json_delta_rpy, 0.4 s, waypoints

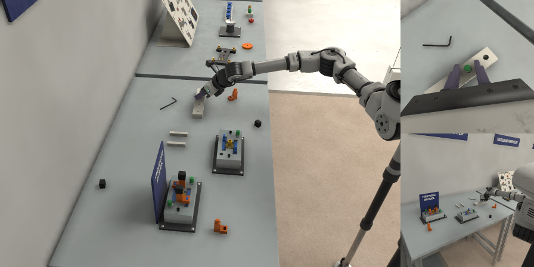R 917 -322 41, 65 -24 -72, -34 -94 1, 33. Base. Camera 646 992 952, 15 -75 -64, -98 -20 0

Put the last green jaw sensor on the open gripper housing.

{"arm": {"position": {"x": -0.2, "y": 0.6, "z": 0.1}, "rotation": {"roll": 0.1, "pitch": 0.0, "yaw": 0.0}, "grip": 0.00}, "base": {"forward": -0.1, "left": 0.0, "turn_left": 0.0}}
